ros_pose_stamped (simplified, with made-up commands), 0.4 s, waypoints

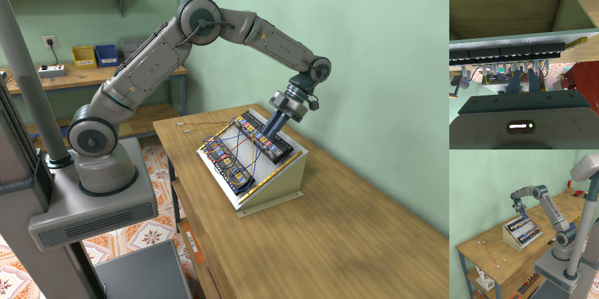R 532 -108 181, -59 -1 -81, 2 -100 -1, 18. Base. Camera 124 -675 564, 35 76 -55, 91 -41 1
pose: {position: {x: 0.5321, y: -0.1080, z: 0.1805}, orientation: {x: -0.950, y: -0.012, z: 0.311, w: 0.001}}
gripper: {position: 0.0176}
base: {forward: 0.0000, left: 0.0000, turn_left: 0.000}

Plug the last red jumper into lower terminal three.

pose: {position: {x: 0.5780, y: -0.0343, z: 0.2255}, orientation: {x: -0.977, y: 0.026, z: 0.212, w: 0.009}}
gripper: {position: 0.0236}
